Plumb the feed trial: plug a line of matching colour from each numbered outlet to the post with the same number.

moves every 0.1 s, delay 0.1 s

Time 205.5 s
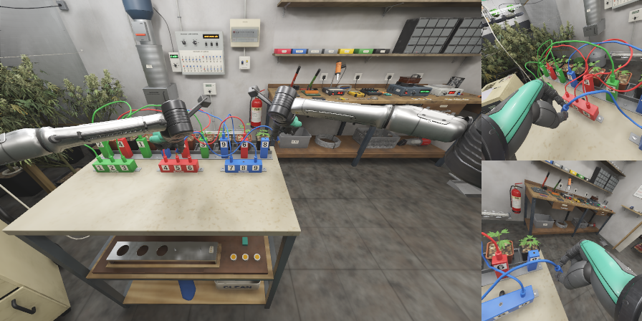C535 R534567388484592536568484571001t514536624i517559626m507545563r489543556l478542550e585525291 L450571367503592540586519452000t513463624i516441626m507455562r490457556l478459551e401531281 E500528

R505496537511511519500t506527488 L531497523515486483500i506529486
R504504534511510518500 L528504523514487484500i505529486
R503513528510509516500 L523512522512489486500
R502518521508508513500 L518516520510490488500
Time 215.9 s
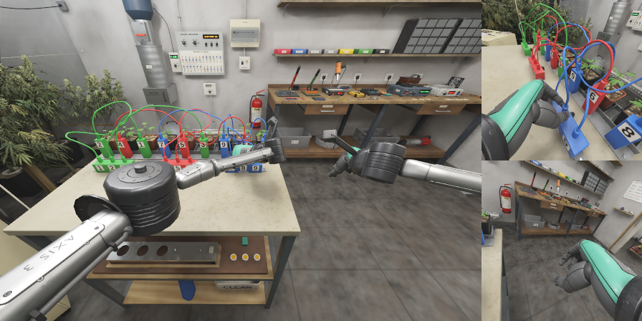C535 R575581350489591540565476572012t515528624i515567626m506543574r490540566l479539559e625535252 L504595387508574566598505483001t515464624i516441626m507455562r490456556l478459551e463550294 E500528

hold
L499502500
L498504500
L498504501
L499503501
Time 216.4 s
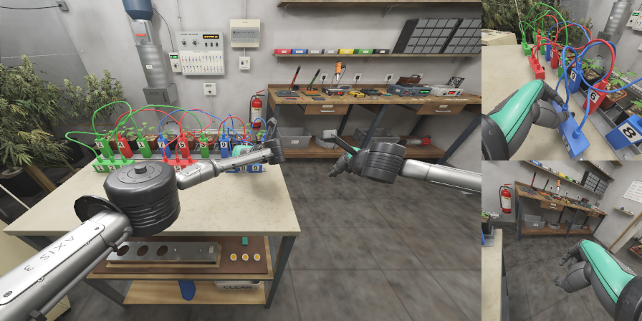C535 R575581350489591540565476572012t515528624i515567626m506543574r490540566l479539559e625535252 L503596387508574566599504483001t515464624i516441626m507455562r490456556l478459551e463551294 E500528

L500504500
L501506500
hold
L500504500t501483494i503518494
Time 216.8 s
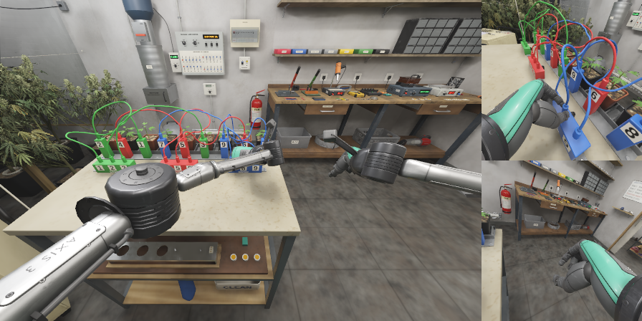C535 R575581350489591540565476572012t515528624i515567626m506543574r490540566l479539559e625535252 L503597387508574567599505484001t516464624i516441626m507455562r490456556l478459551e463551294 E500528

Lt502480493i504521492
Lt502477491i504523490
Lt502475489i503526488
Lt502472487i502528486
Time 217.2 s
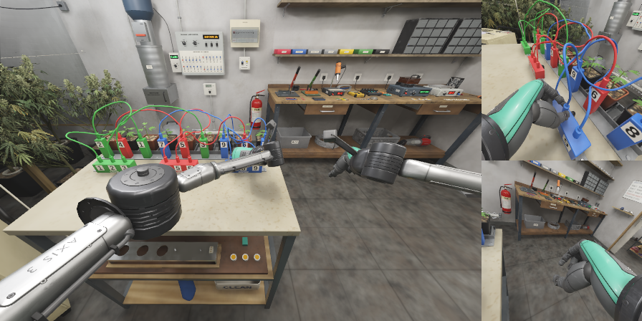C535 R575581350489591540565476572012t515528624i515567626m506543574r490540566l479539559e625535252 L503597387508574567599505483001t516464624i519442627m507455562r490456556l478459551e463552294 E500528

Lt502471487i503529486
Lt503472488
Li505530486
L500503500t504466483i507535481
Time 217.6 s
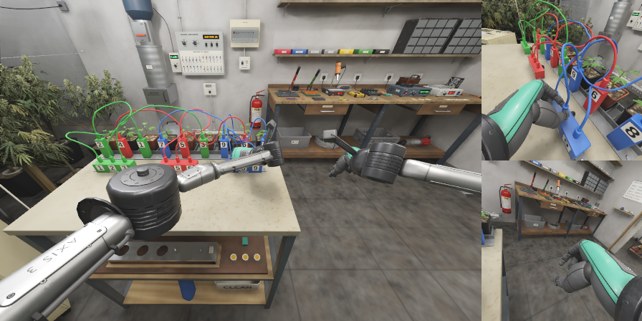C535 R575581351489591540565476572012t515528624i515567626m506543574r490540566l479539559e625535252 L503597387508574567599505484000t516463624i516441626m507455562r490456556l478459551e463552294 E500528

L500505500t505463480i508538478
L501507500
L501510500t504463480
L502511500
